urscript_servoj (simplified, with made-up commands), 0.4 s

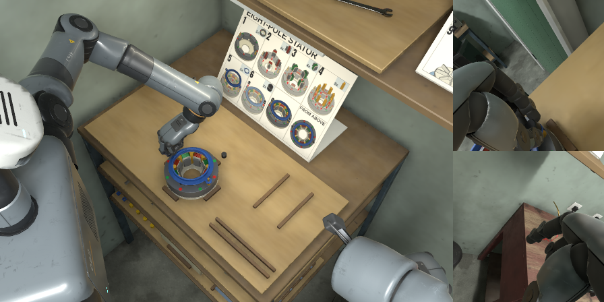R joints 62 84 -34 104 -100 82 -145, 554 -244 495, 0 0 -100, 100 0 0, 71, tips 17 -13 122, 29 105 124, 6 44 75, -13 40 67. L joints 28 79 -59 102 100 -92 -140, 335 409 90, -6 2 -100, 97 25 -5, 6, tips 17 -33 123, 24 -56 124, 6 -54 123, -14 -43 56. Torso joints 862. Base. Camera 241 -393 1200, 17 55 -82, 95 -31 -1
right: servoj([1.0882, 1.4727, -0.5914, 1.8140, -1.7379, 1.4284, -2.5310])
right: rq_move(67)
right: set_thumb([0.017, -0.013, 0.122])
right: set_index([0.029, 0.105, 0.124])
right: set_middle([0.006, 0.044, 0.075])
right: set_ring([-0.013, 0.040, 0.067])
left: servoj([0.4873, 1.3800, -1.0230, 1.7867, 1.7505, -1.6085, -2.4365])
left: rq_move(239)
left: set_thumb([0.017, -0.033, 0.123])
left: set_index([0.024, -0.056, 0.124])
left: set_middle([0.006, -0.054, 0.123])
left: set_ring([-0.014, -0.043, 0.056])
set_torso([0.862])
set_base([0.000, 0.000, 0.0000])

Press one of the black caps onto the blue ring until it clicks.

right: servoj([1.0979, 1.4608, -0.5965, 1.8069, -1.7450, 1.4361, -2.5301])
right: set_index([0.029, 0.105, 0.123])
right: set_ring([-0.013, 0.040, 0.068])
left: servoj([0.4838, 1.3556, -1.0320, 1.7581, 1.7386, -1.6018, -2.4481])
left: rq_move(255)
left: set_thumb([0.020, -0.060, 0.112])
left: set_index([0.023, -0.043, 0.119])
left: set_middle([0.006, -0.043, 0.118])
left: set_ring([-0.013, -0.043, 0.056])
set_torso([0.861])
set_base([0.000, 0.000, 0.0003])
